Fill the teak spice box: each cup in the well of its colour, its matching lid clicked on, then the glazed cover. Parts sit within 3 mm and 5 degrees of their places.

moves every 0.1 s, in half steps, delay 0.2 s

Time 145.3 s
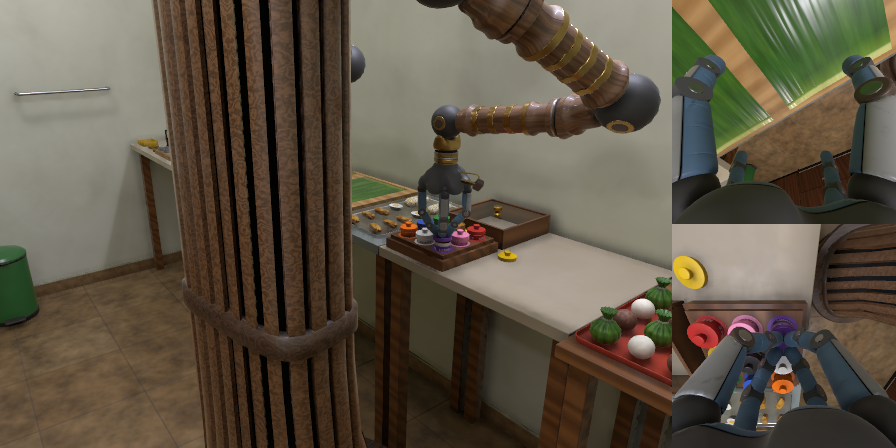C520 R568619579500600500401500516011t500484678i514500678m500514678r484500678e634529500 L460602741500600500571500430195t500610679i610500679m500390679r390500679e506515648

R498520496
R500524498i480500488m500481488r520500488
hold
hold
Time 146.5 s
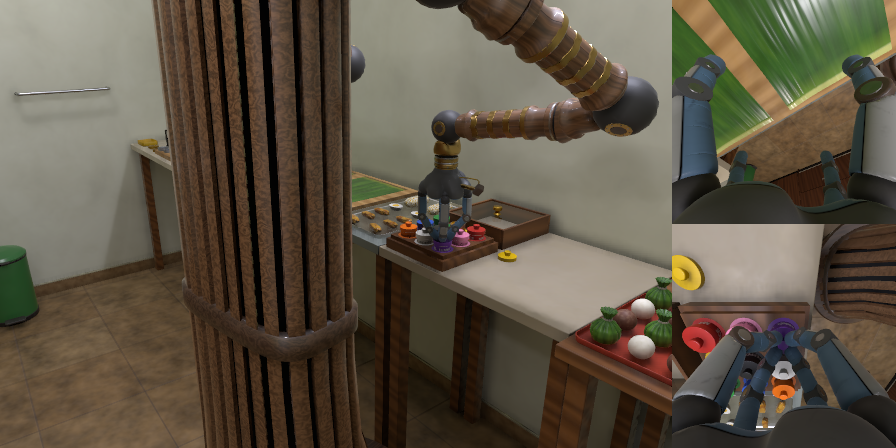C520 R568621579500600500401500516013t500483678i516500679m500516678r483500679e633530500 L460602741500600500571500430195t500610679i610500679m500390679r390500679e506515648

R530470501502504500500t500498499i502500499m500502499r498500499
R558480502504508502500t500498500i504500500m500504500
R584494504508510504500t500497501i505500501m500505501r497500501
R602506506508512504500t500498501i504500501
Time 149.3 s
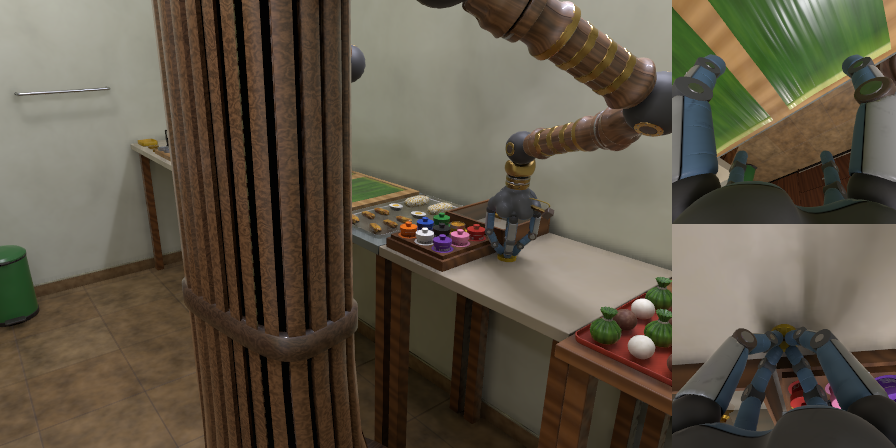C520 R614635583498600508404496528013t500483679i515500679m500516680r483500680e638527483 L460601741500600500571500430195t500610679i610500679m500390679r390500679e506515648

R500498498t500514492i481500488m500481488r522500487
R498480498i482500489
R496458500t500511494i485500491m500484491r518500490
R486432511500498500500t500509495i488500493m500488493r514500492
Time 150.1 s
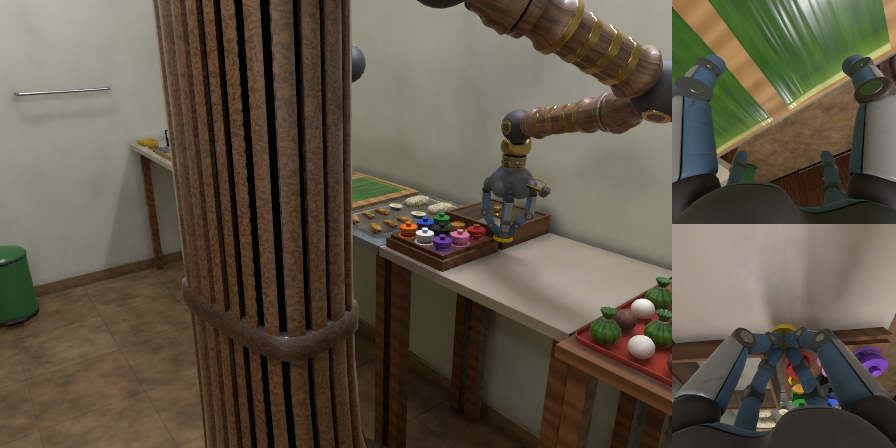C520 R608617589499600508403497525011t500485678i515500678m500516678r484500679e642519487 L460601740500600500571500430195t500610679i610500679m500390679r390500679e506515648

R427466569500492500500t500511494i485500491m500484491r518500490e480494593
R427484569500492500500t500509495i488500493m500487493r514500492e472504593
R431500565500494500500e466510588
R450518544502494500500
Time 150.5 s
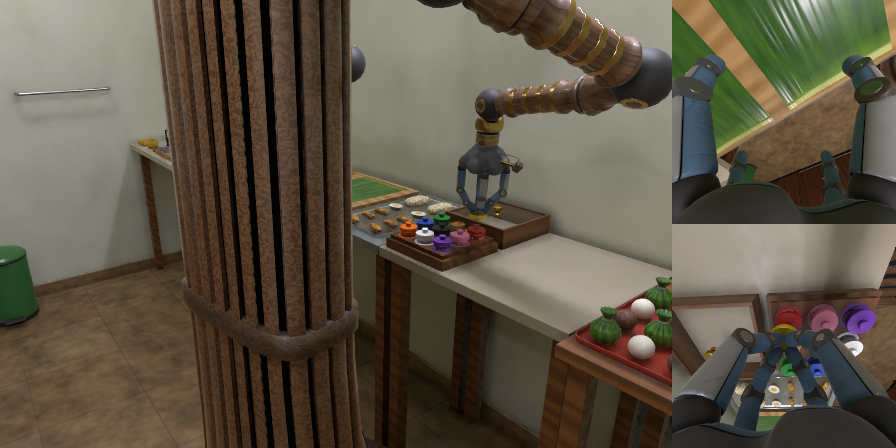C520 R595610602498600507402496520011t500485678i515500678m500515678r484500679e640517501 L460602741500600500571500430195t500610679i610500679m500390679r390500679e506515648

R473526523502494500500i487500492m500486492r516499491
R490520506t500511494i485499491m500484491r518499490
Rt500512493i484499490m500483490r519499489
hold
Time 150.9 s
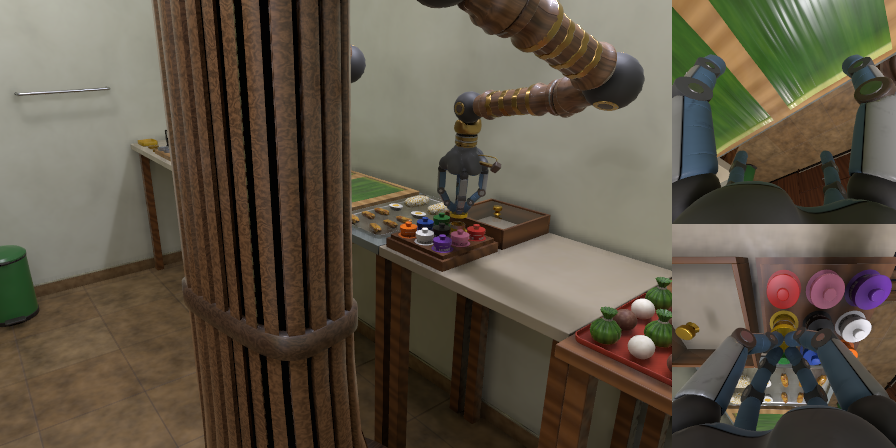C520 R585614611498600506401497516011t500485678i515500678m500516678r484500679e634520515 L460602741500600500571500430195t500610679i610500679m500390679r390500679e506515648

hold
R500514498
R500528498
R500530498
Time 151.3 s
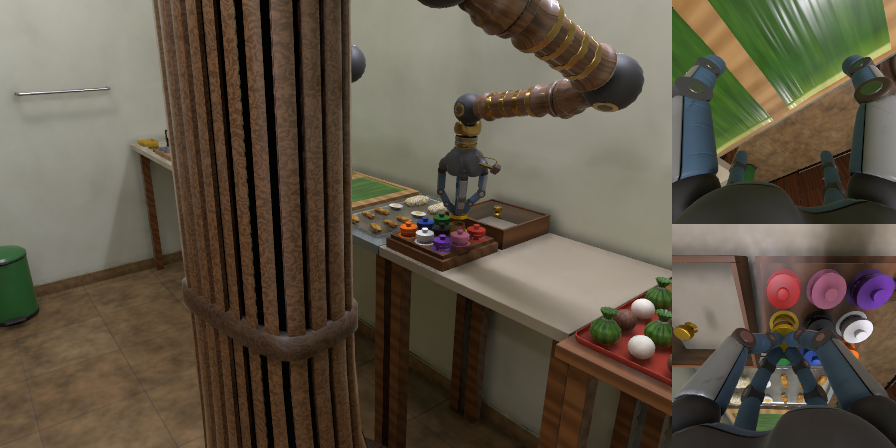C520 R586614611498600507401496516011t500485678i515500678m500515678r485500679e633520515 L460601741500600500571500430195t500610679i610500679m500390679r390500679e506515648

R500522498
R500520496
R500520496
R500520496i483500490m500482489
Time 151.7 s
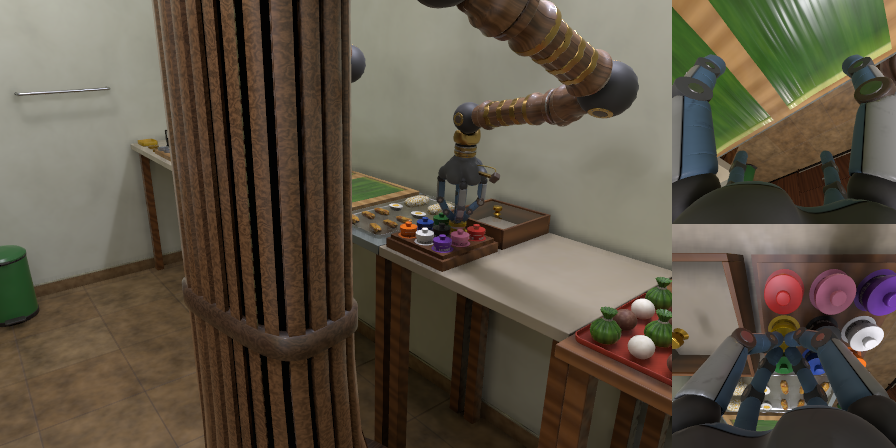C520 R586621611497600507401496516011t500485678i515500678m500515678r485500679e631523515 L460602741500600500571500430195t500610679i610500679m500390679r390500679e506515648

R500524496t500513493i481500489m500481489r521500488
R498524498m500481488
Rt500512493
hold
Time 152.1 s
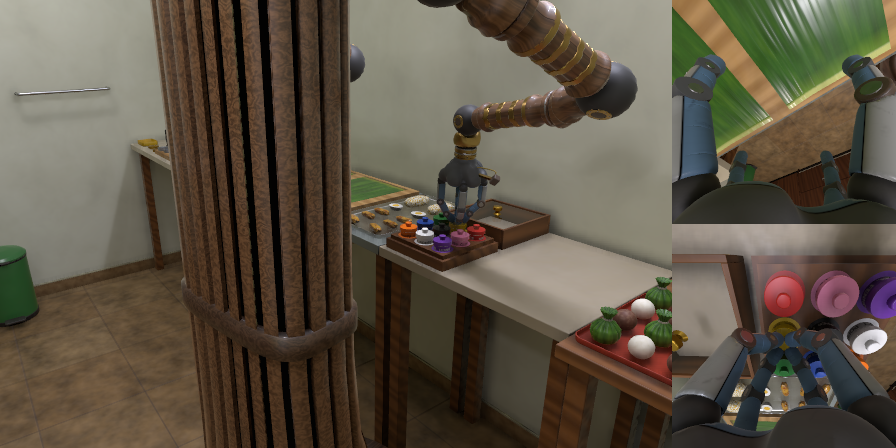C520 R586621611498600507401497516010t500486678i515500677m500516678r485501679e631524515 L460601740500600500571500430195t500610679i610500679m500390679r390500679e506515648

hold
R498514496t500509495i486500492m500485492r516500491
R498504496t500503499i495500498m500495498r506500498
R500500496t500499500i501500500m500501500r499500500e502496502
R500494496t500499500i501500500m500501500r499500500
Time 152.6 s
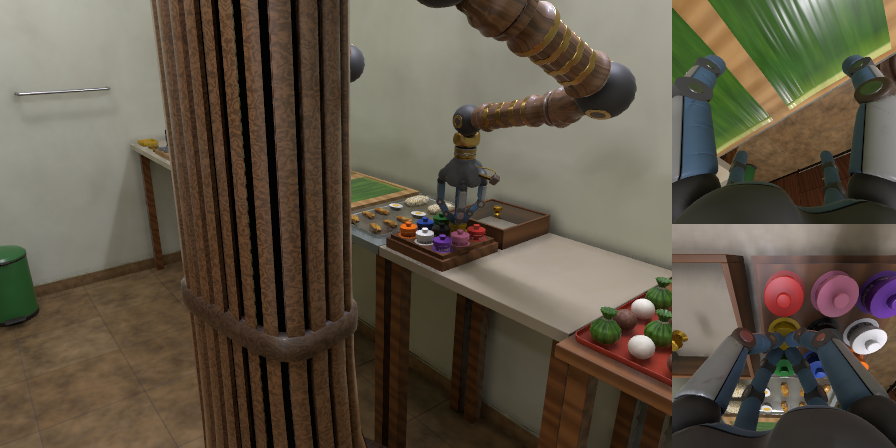C520 R586621611498600507401497516010t500486678i515500677m500516678r485501679e631524516 L460602741500600500571500430195t500610679i610500679m500390679r390500679e506515648

R500480498t500498499i502500499m500502499r498500499
R504468500t500501499i499500499m500499499r501500499
R520462511t500498499i502500499m500502499r498500499
R541464526498500500500t500492501i508500501m500508501r491500501
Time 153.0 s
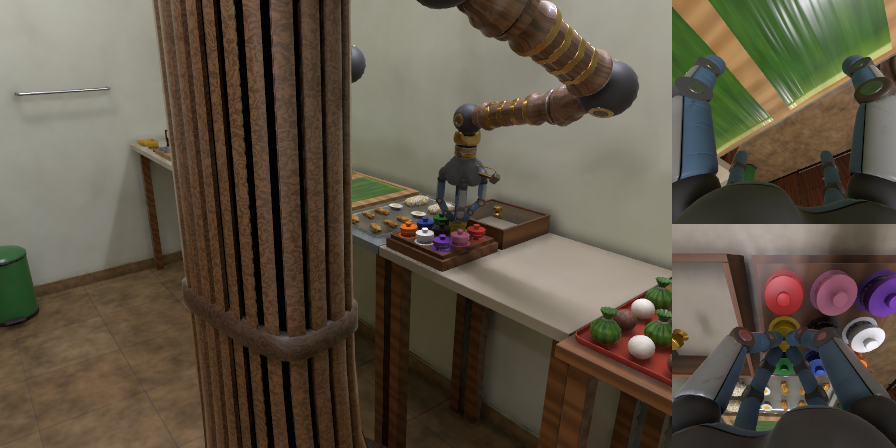C520 R586620612498600507401497516015t500484678i517500678m500518678r483501679e632523516 L460602741500600500571500430195t500610679i610500679m500390679r390500679e506515648

R562468543496500498500t500485501i514500501m500514501r485500500
R576476555496500498500e494468544
R581482559496500498500i509500501e488470549
R582486557496500498500e482478551
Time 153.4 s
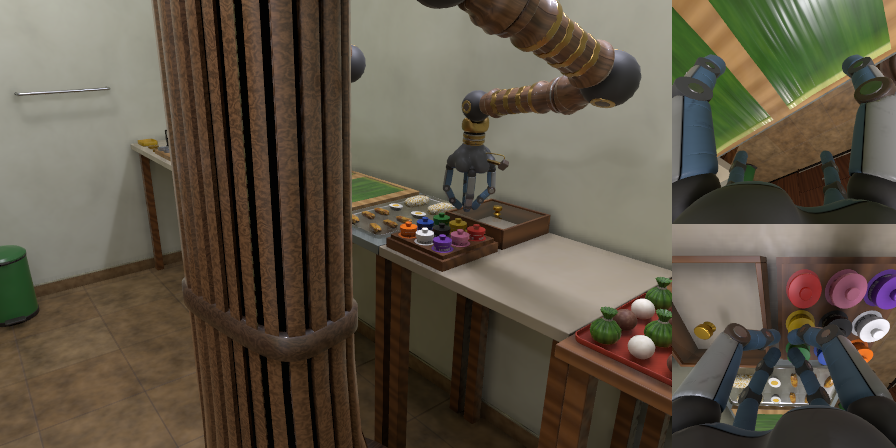C520 R594612617498600505401497516028t500477678i523500678m500524678r476501679e633518519 L460601741500600500571500430195t500610679i610500679m500390679r390500679e506515648

R580494553t500499501e476484553
R574500549498500498500e470488553
R556506538e470496549
R535512523500500496500
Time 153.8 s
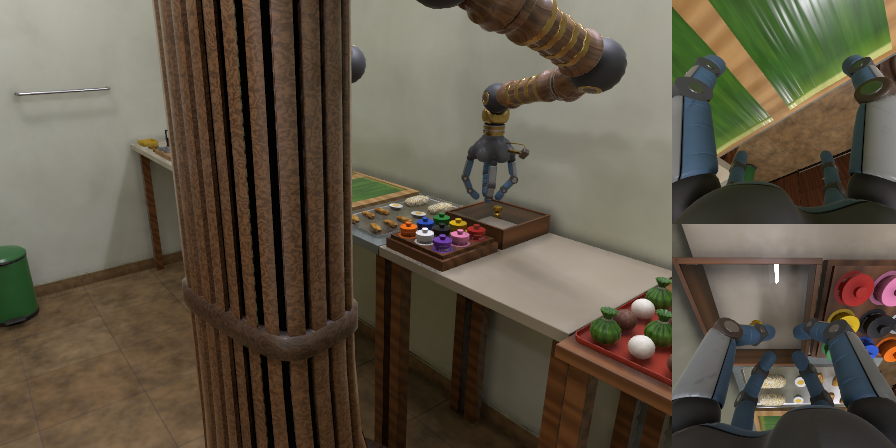C520 R613610631498600501401498516043t500469678i531500679m500531679r468501678e630512529 L460602741500600500571500430195t500610679i610500679m500390679r390500679e506515648

R516508509
hold
hold
hold
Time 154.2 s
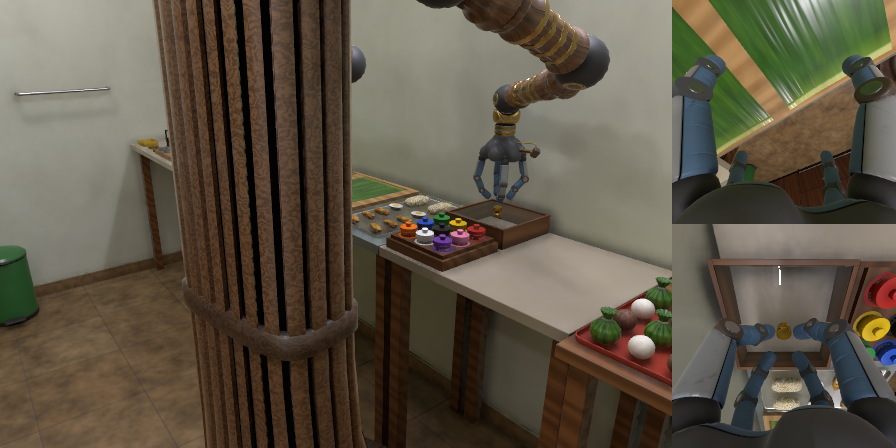C520 R621612637499600500401500516043t500469679i531500679m500531679r468501678e626511536 L460602741500600500571500430195t500610679i610500679m500390679r390500679e506515648

R500518496500500500500
R500538496
R498544496
R498538498t500504499i498500500m500498500r502499500
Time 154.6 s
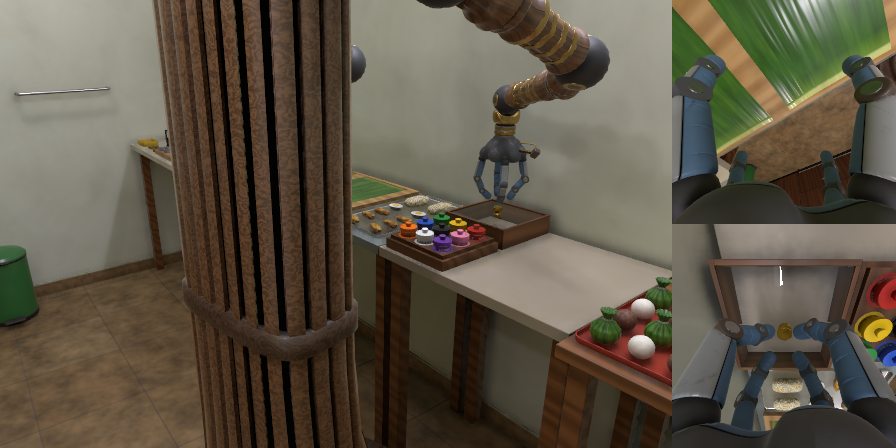C520 R622613637500600500401500516043t500469679i531500679m500531679r468501678e625512536 L460601741500600500571500430195t500610679i610500679m500390679r390500679e506515648

R500528496t500506499i495500500m500496500r504499500
R500516496m500496500
R500508496t500504500i495500500m500495500r504500500
Rt500504500i495500500m500495500r504500500
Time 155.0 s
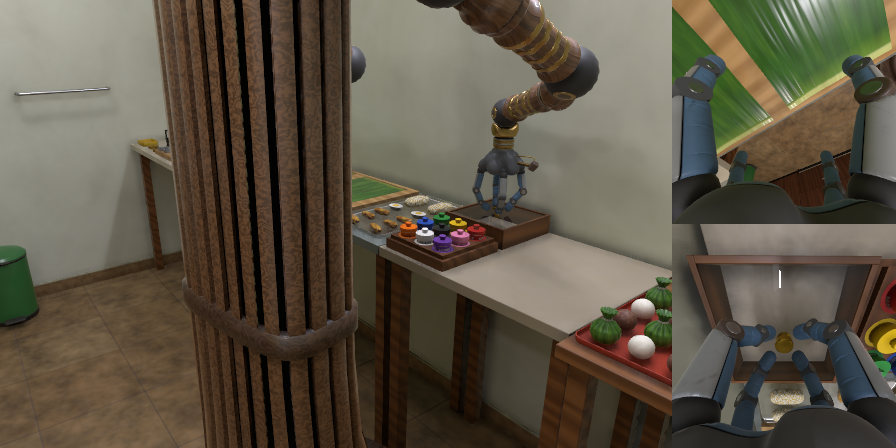C520 R621622637500600500401500516039t500472679i530500679m500530679r469500678e622517537 L460602741500600500571500430195t500610679i610500679m500390679r390500679e506515648

Ri495500500m500495500r504500500
Rt500504500i495500500m500495500r504500500
Rt500504500i495500500m500495500r504500500
Rt500504500i495500500m500495500r504500500
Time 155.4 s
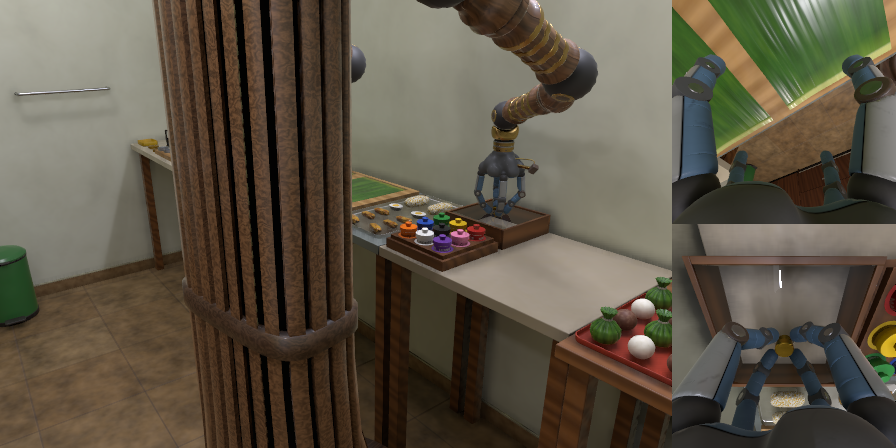C520 R621623637500600500401500516027t500477678i523500679m500524679r475500679e621518537 L460602741500600500571500430195t500610679i610500679m500390679r390500679e506515648

Rt500499500i500500499m500500499r504500500
Rm500500499r505500500
Rt500507497i489500495m500489495r508500496
Rt500516492i476500488m500476488r520500488
Rt500519490i471500484m500472484r524500484
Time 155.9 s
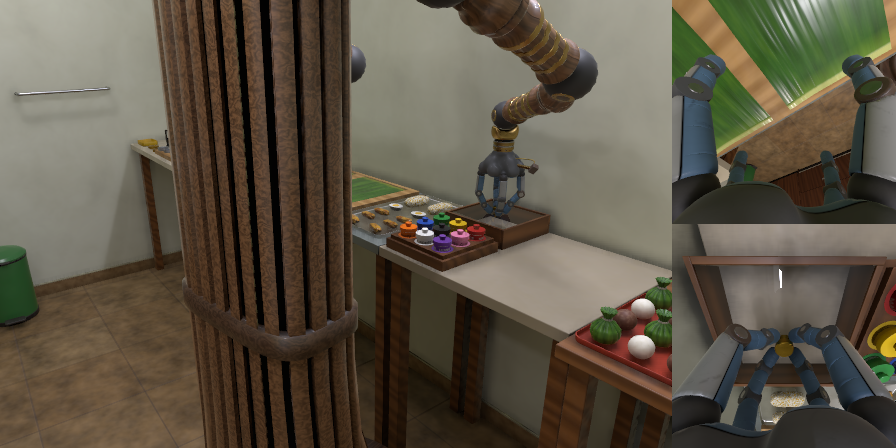C520 R621623637500600500401500516026t500478679i523500679m500523679r478500679e621518537 L460602741500600500571500430195t500610679i610500679m500390679r390500679e506515648

hold
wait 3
R500492496
hold
hold
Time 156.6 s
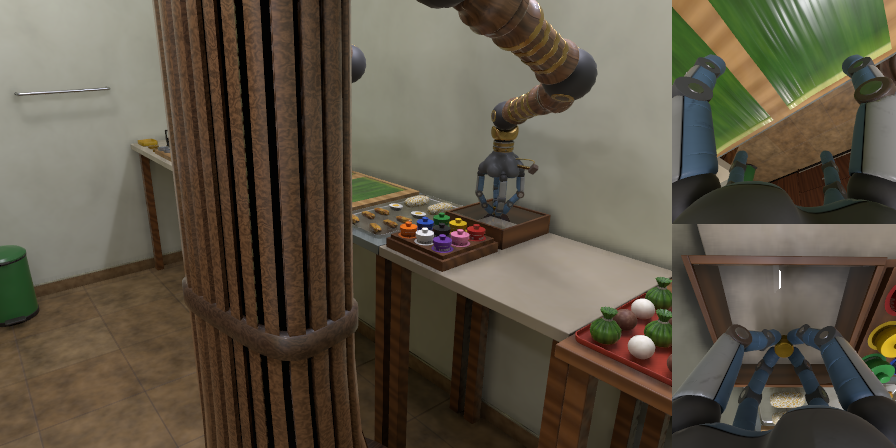C520 R621624637500600500401500516020t500480678i520500679m500520679r480499678e621518537 L460602741500600500571500430195t500610679i610500679m500390679r390500679e506515648

hold
R498482496
R498466496e506482504
R500446498t500520488i471499481m501471481r526501483e512472503
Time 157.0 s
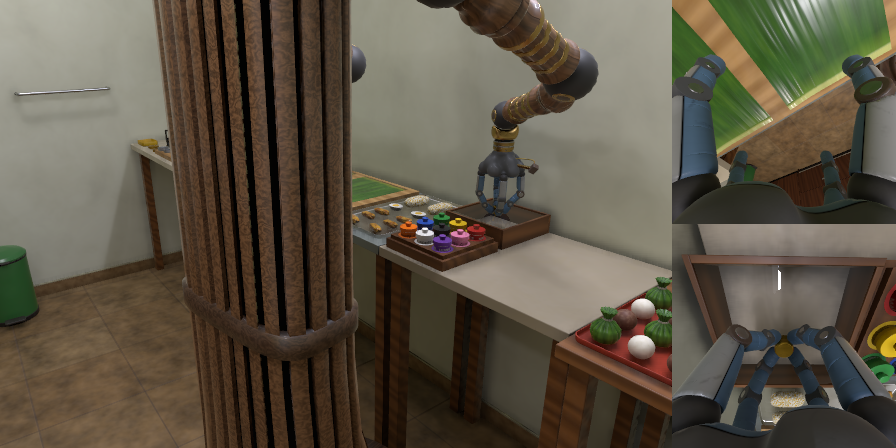C520 R621623637500600500401500516020t500480678i520500679m500520679r480499678e621518537 L460602741500600500571500430195t500610679i610500679m500390679r390500679e506515648

R500430496t500522487i468499479m501468479r529501481e516468501
R496420492t500524485i465499476m501465476r532501478e518468499
R485420487e520468493
R467438473e519478485
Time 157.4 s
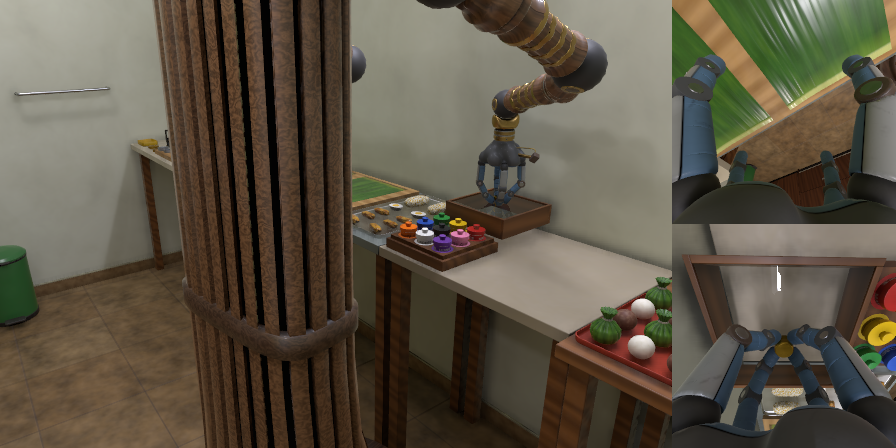C520 R621613637500600500401500516020t500480678i520500679m500520678r480499678e626512536 L460602741500600500571500430195t500610679i610500679m500390679r390500679e506515648

R448458460e517492479
R436480451e515502475
R430492447e511508478
R428498445e507512480
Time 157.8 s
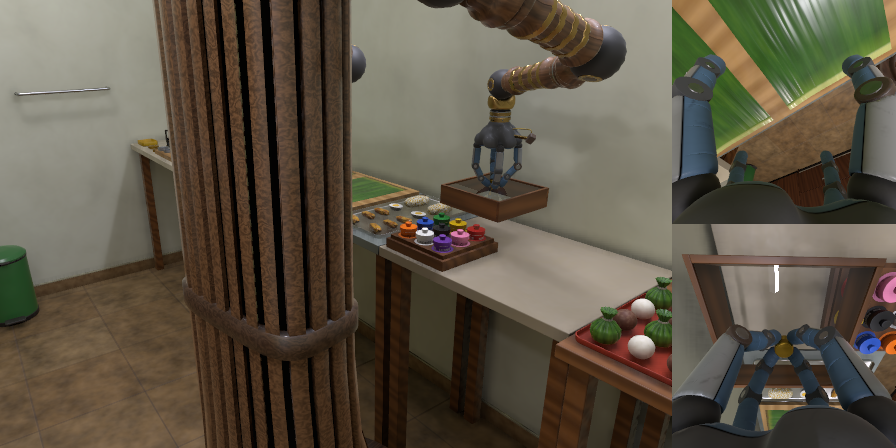C520 R614600632500600501401500516020t500481678i519500679m499520678r480499678e631507530 L460602741500600500571500430195t500610679i610500679m500390679r390500679e506515648

R426498445e503514484
R426500443e501516486
R428500443e501514486
R428498445e500514490
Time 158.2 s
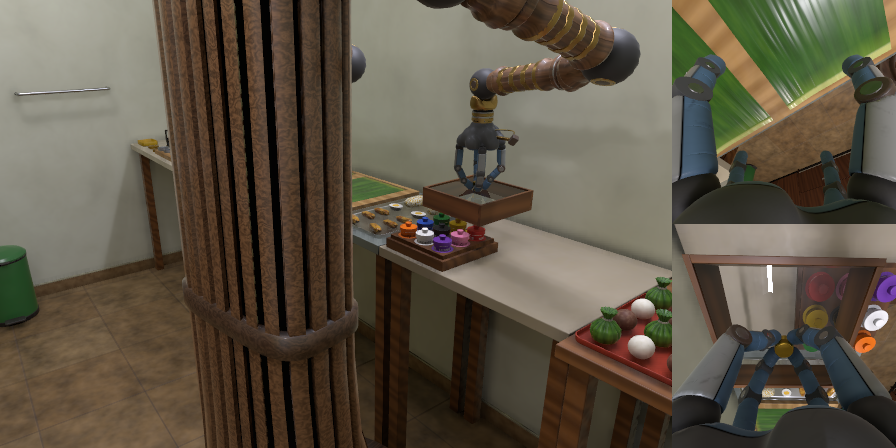C520 R599600621501600501401500516020t500481678i519500679m499520678r480499678e634509524 L460601741500600500571500430195t500610679i610500679m500390679r390500679e506515648

R428498447e496516494
R434498451e496514496
R444498456e496512498
R459498468e496510500
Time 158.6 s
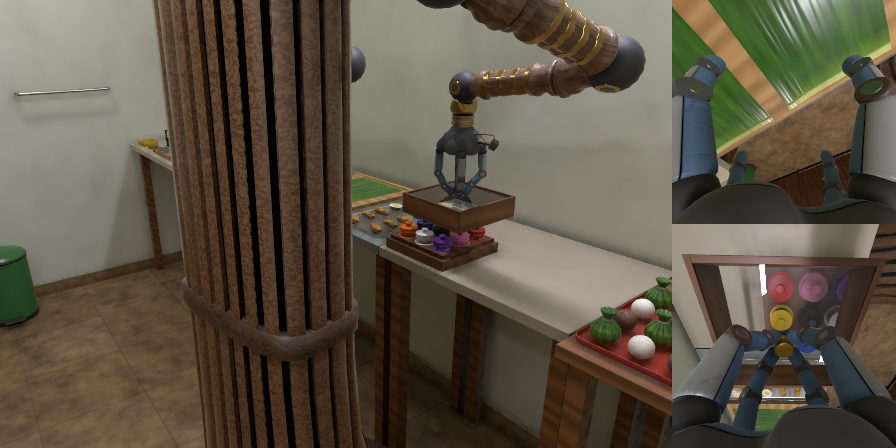C520 R582600609501600501401500516020t500481678i519500679m499520678r480499678e635512520 L460602741500600500571500430195t500610679i610500679m500390679r390500679e506515648

R471496477t499524485i465499475r531501479e496506502
R485496487
hold
hold
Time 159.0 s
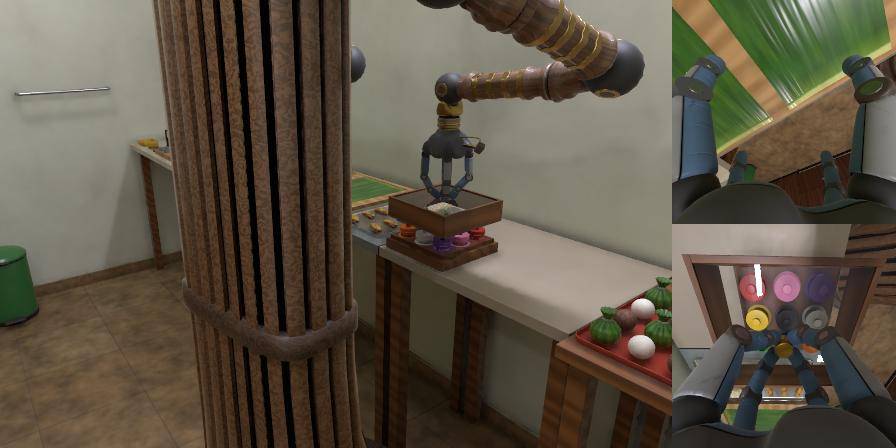C520 R573601602500600501401500516020t500481678i519500679m499520678r480499678e634514519 L460602741500600500571500430195t500610679i610500679m500390679r390500679e506515648

hold
hold
R500498496
hold
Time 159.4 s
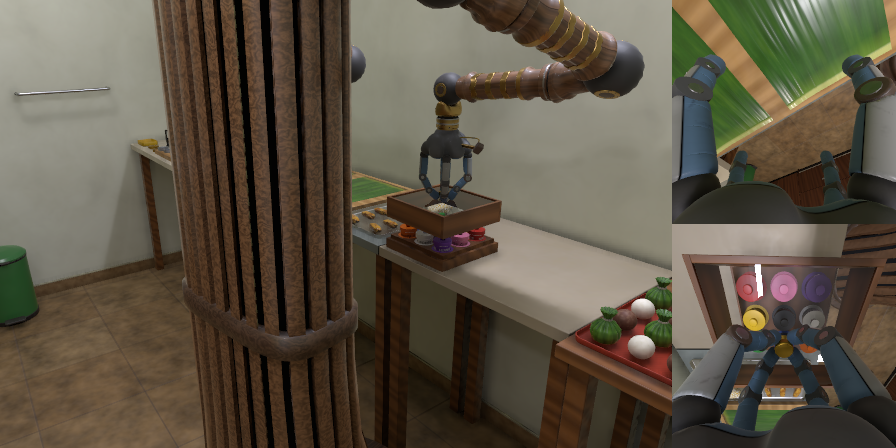C520 R572601602500600500401500516020t500481678i519500678m499520678r480499678e634514519 L460602741500600500571500430195t500610679i610500679m500390679r390500679e506515648

R500498496
Rt499524484i464499475
Rt499524484
Rt499524485r530502480
R500502498500498500500t499524485
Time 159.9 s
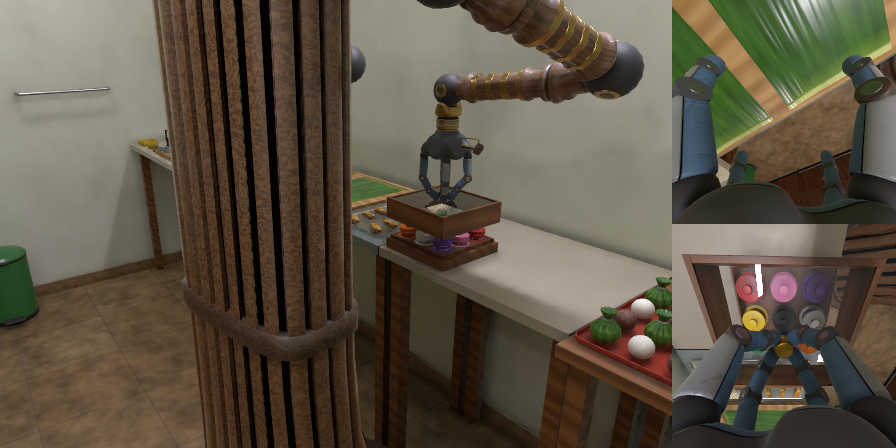C520 R572601602500600500401500516020t500481678i519500678m499520678r480499678e634515519 L460602741500600500571500430195t500610679i610500679m500390679r390500679e506515648

R500512496t499524485
R500526496498498500500t499524485
R500536496t499524485
R500536498t498524485
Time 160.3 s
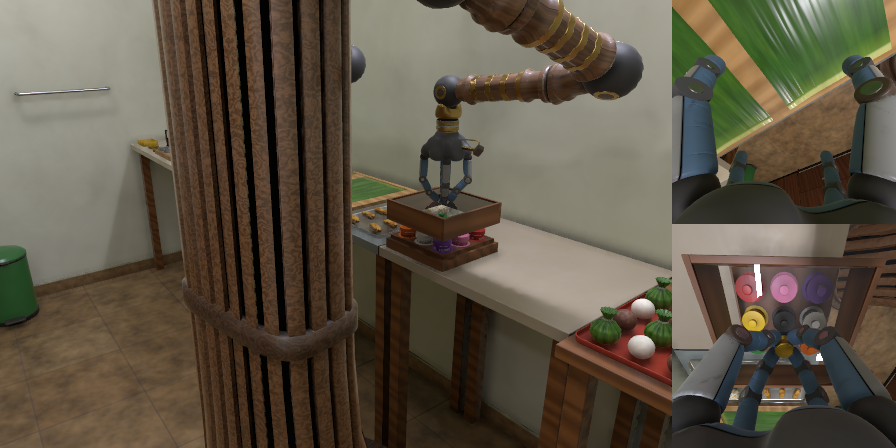C520 R572603602500600500401500515020t500481678i519501678m499520678r480500678e634515519 L460602741500600500571500430195t500610679i610500679m500390679r390500679e506515648

R500528498t498524485
R500522496t498524485
R500514496t498524485
R500510496t498524485
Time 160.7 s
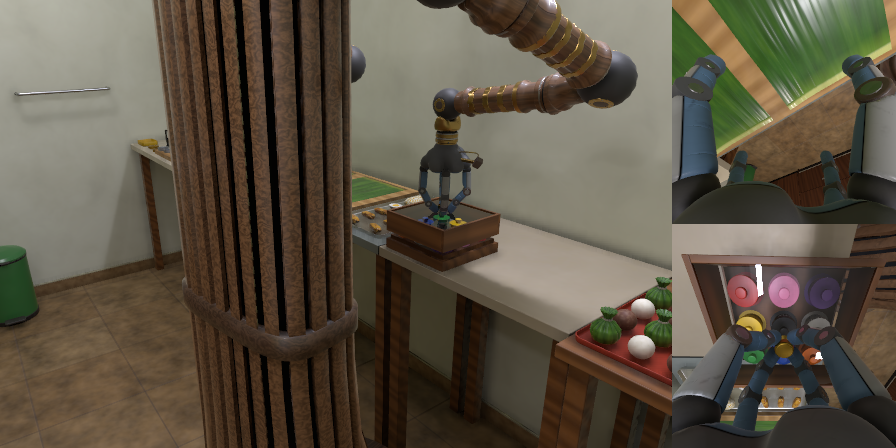C520 R572611602500600499401500514020t500481678i519501678m499520678r480500678e632519519 L460602741500600500571500430195t500610679i610500679m500390679r390500679e506515648

R502508498t498524485
R500508498t498524485
R500508496t498524485
R500506496t498524485
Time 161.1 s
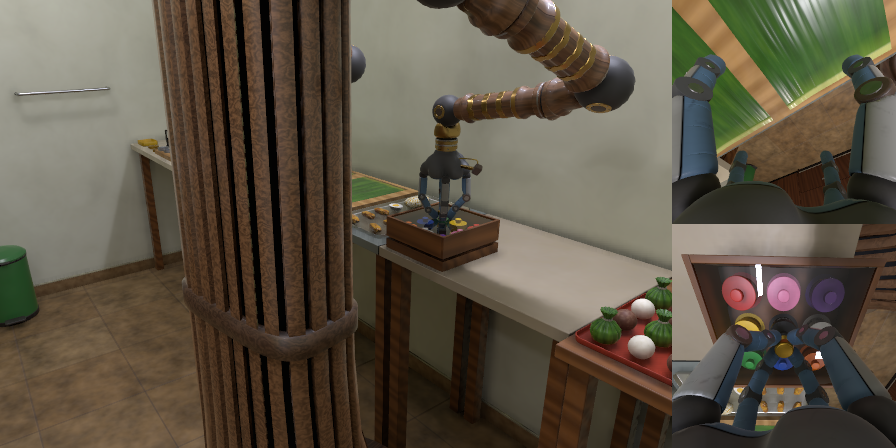C520 R572615602500600499401500514020t500481678i519501678m499520678r480500678e631521519 L460602741500600500571500430195t500610679i610500679m500390679r390500679e506515648

Rt498524485
Rt498524485
Rt498524485
Rt498524485
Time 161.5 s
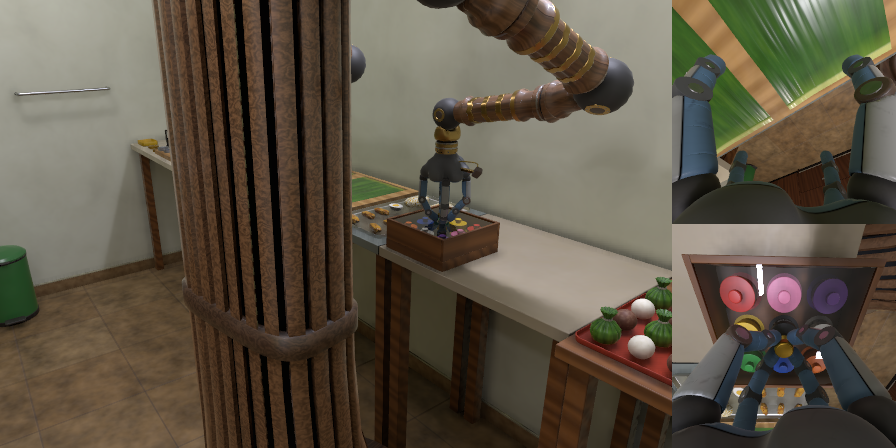C520 R572617602500600499401500514020t500481678i519501678m499520678r480500678e631522519 L460602741500600500571500430195t500610679i610500679m500390679r390500679e506515648

R500500496t499513493i480499489m501481489r516501491
R500498496t500499500i499500500m500499500r501500500
Ri501500500m500501500r499500500
Rt500499500i502500500m500501500r499500500
R500492498t500501499i499500499r501500499e502490506
R500478498t500500499i500500499r500500499
R498454496t500494499i507500499m500506499r494500499
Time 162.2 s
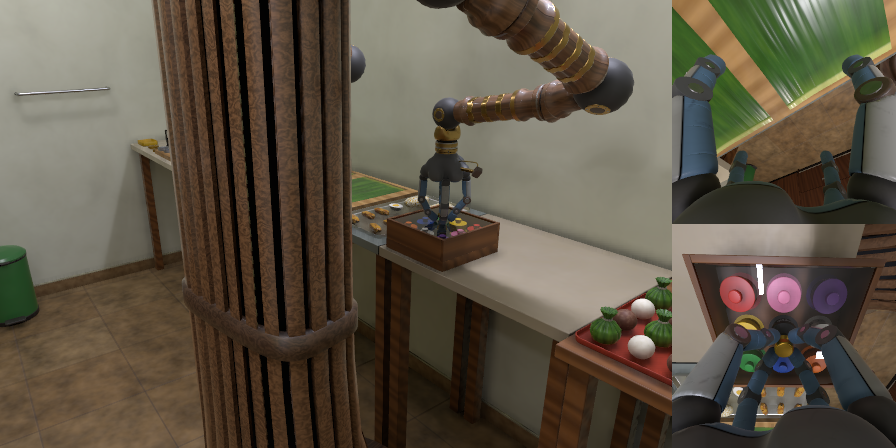C520 R572616601500600499401500514024t500478679i522501679m499522679r478499679e631522519 L460602741500600500571500430195t500610679i610500679m500390679r390500679e506515648

R496432494t500486499i514500499m501513499r486501499
R485422487t500481500i519500500m501517500r481501500
R473420477t500482501i518500501m501518501r481500501
R465422473t500489501r488500501e510468510
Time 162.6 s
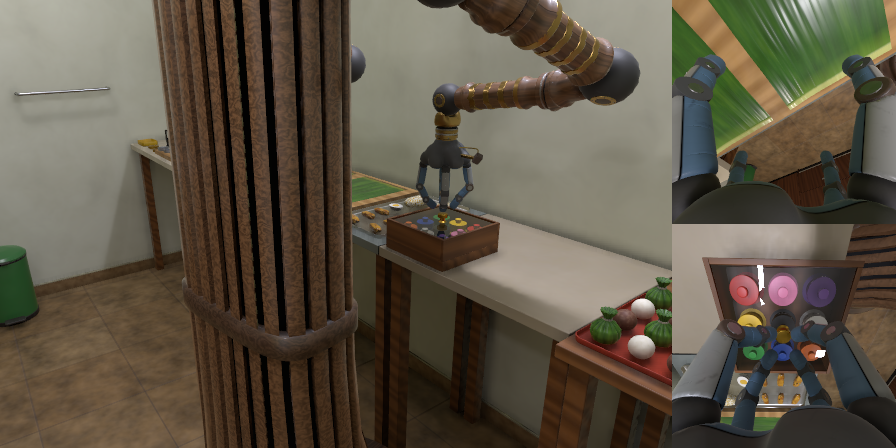C520 R572605601500600499401500514041t500469678i530500678m500529678r470500678e633518519 L460602741500600500571500430195t500610679i610500679m500390679r390500679e506515648

R461428470r494500501
R469440475t500499500m500503500
R479456483
R490472490
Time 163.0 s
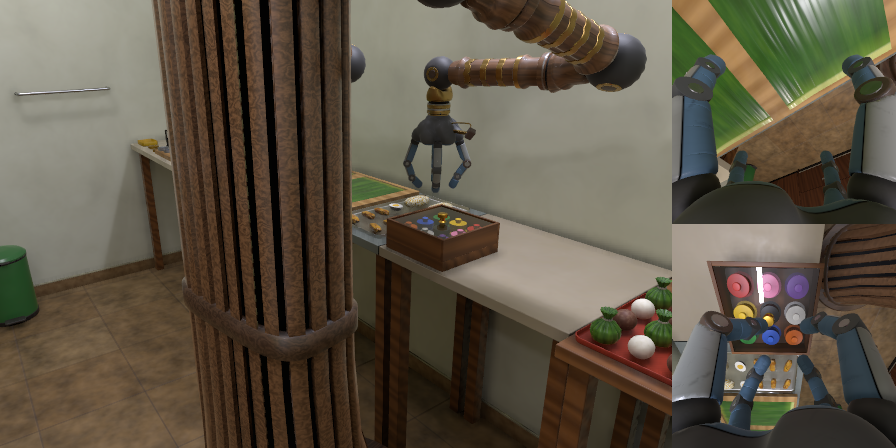C520 R564589596500600500401500514069t500455679i544500679m500544679r456500679e635511520 L460602741500600500571500430195t500610679i610500679m500390679r390500679e506515648

R498488494
hold
hold
hold
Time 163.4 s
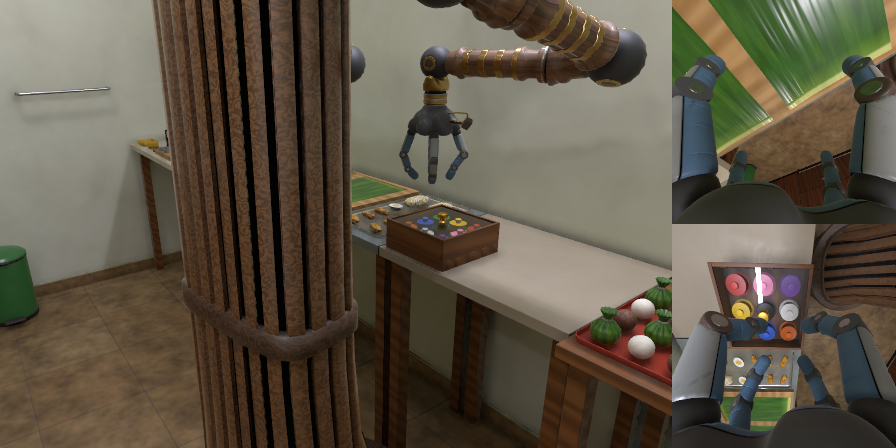C520 R562584594500600499401500514070t500455679i545500679m500545679r455500679e636509521 L460602741500600500571500430195t500610679i610500679m500390679r390500679e506515648

hold
hold
hold
hold
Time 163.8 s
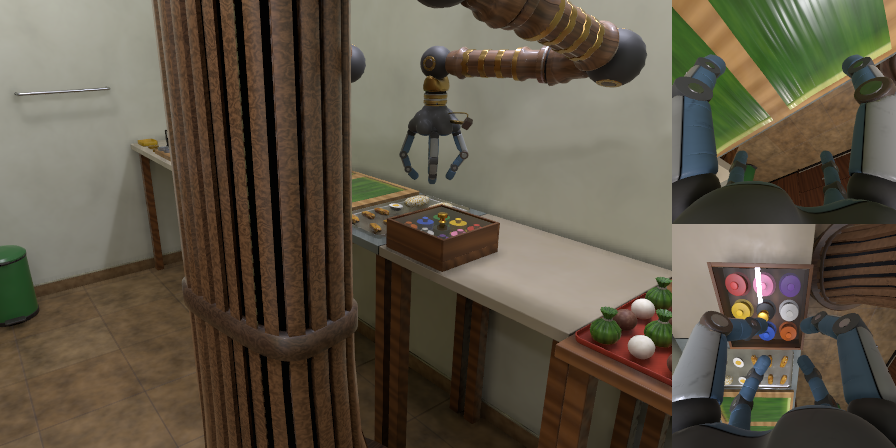C520 R562584594500600499401500514070t500455679i545500679m500545679r455500679e636509521 L460602741500600500571500430195t500610679i610500679m500390679r390500679e506515648

hold
hold
hold
hold
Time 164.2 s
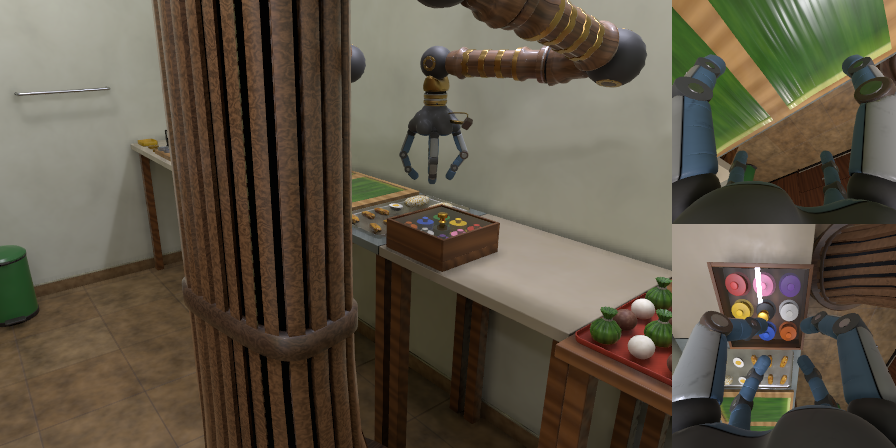C520 R562584594500600499401500514070t500455679i545500679m500545679r455500679e636509521 L460602741500600500571500430195t500610679i610500679m500390679r390500679e506515648

done
